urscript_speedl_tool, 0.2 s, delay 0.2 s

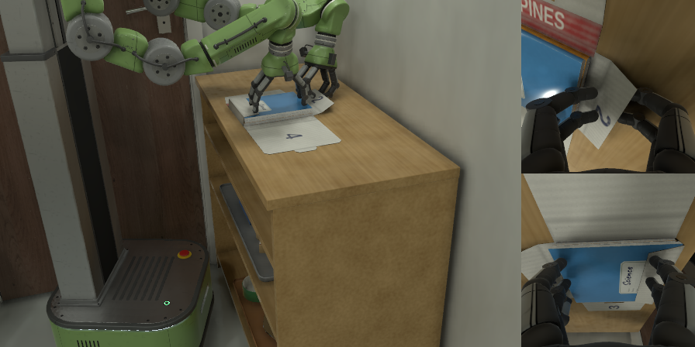R 22 501 1464, -7 97 25, -96 0 -27, 119, tips 18 -67 147, 18 68 147, -18 68 147, -18 -68 147. L 125 535 1574, -23 95 -22, 76 32 56, 28, tips 19 22 131, 18 -21 131, -18 -21 131, -18 20 129. Base. Camera 545, -2 44 90, 100 5 0

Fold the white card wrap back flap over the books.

speedl(in_tool([-0.007, 0.011, -0.028, 0.39, 0.01, -0.10]), a=5) # right
rq_move(47) # right
set_thumb([0.000, 0.000, 0.000]) # right
set_index([0.000, 0.000, 0.000]) # right
set_middle([0.000, 0.000, 0.000]) # right
set_ring([0.000, 0.000, 0.000]) # right
speedl(in_tool([0.023, -0.026, -0.022, 0.05, 0.03, 0.61]), a=5) # left
rq_move(203) # left
set_thumb([0.000, 0.000, 0.000]) # left
set_index([0.000, 0.000, 0.000]) # left
set_middle([0.000, 0.000, 0.000]) # left
set_ring([0.000, 0.007, 0.000]) # left
set_base([0.000, 0.000, 0.00])
